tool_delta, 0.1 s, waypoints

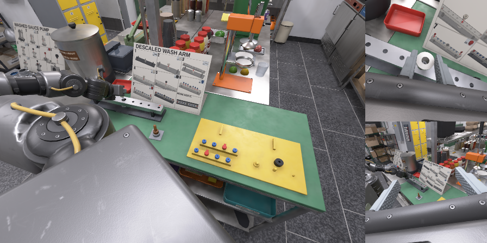R 203 48 108, -47 11 87, 86 -15 48, 110. L -311 501 642, 8 64 76, 99 0 -11, 34. Base. Head 50 49. Camera 629, 0 75 66, 100 0 0

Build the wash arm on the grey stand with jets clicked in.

R500499499500500500500 L484500516500500500491 B501500501 E496498
